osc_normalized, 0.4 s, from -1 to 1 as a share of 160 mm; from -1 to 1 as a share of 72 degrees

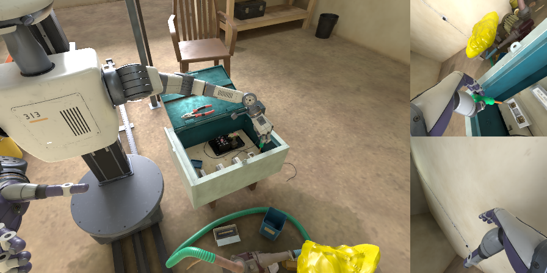R 498 53 923, 46 89 1, 80 -43 41, 96, tips 15 -12 123, 21 106 124, 4 106 125, -13 107 122, -28 104 102. L 134 751 413, 2 23 -97, -100 -8 -4, 10, tips 15 -33 124, 23 -55 124, 7 -61 126, -10 -43 56, -22 -41 51. Base. Camera 702 199 1200, -65 27 -71, 41 91 -2

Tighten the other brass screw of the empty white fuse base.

[0.000, 0.000, 0.000, 0.000, 0.000, 0.000, -1.00, 0.000, 0.000, 0.000, 0.000, 0.000, 0.000, 0.000, 0.000, 0.000, 0.000, 0.000, 0.000, 0.000, 0.000, 0.000, 0.019, -0.011, 0.006, 0.015, -0.012, 0.210, 1.00, 0.000, 0.000, 0.000, 0.000, 0.000, 0.000, 0.000, 0.000, 0.000, 0.000, 0.000, 0.000, 0.000, 0.000, 0.000, 0.000, 0.000, 0.000]
